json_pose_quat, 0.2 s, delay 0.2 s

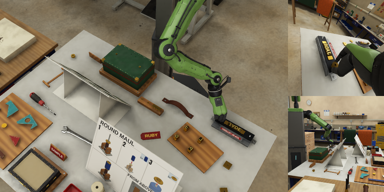R 288 -500 865, 11 1 -99, 44 -90 4, 7, tips 16 32 124, 16 64 125, 6 43 67, -10 41 59. Base. Camera 138 -1359 2150, -16 56 -81, 96 27 -1
{"arm": {"position": [0.288, -0.500, 0.865], "rotation": [0.007, 0.973, 0.224, 0.054], "gripper": 0.007, "thumb": [0.016, 0.032, 0.124], "index": [0.016, 0.064, 0.125], "middle": [0.006, 0.043, 0.067], "ring": [-0.010, 0.041, 0.059]}, "base": [0.000, 0.000, 0.000]}

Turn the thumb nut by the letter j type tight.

{"arm": {"position": [0.287, -0.502, 0.866], "rotation": [0.021, 0.980, -0.154, 0.124], "gripper": 0.000, "thumb": [0.017, 0.051, 0.116], "index": [0.019, 0.042, 0.117], "middle": [0.006, 0.044, 0.063], "ring": [-0.010, 0.042, 0.056]}}
